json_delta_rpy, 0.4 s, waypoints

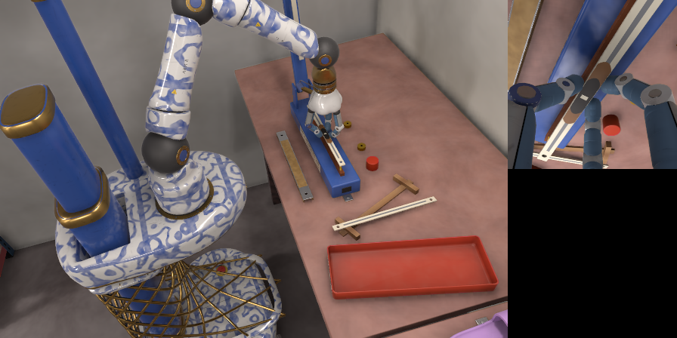R 492 46 869, 0 1 -100, 100 -9 0, 19, tips 0 -18 147, 15 9 146, -15 9 146. Camera 130 -788 1662, 11 70 -71, 94 -30 -15

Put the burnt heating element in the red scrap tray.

{"arm": {"position": {"x": 0.0, "y": 0.5, "z": 19.4}, "grip": 0.03, "thumb": {"thumb_x": 0.0, "thumb_y": 5.8, "thumb_z": -2.2}, "index": {"index_x": -3.1, "index_y": -3.8, "index_z": -2.0}, "middle": {"middle_x": 2.4, "middle_y": -3.9, "middle_z": -1.4}}}
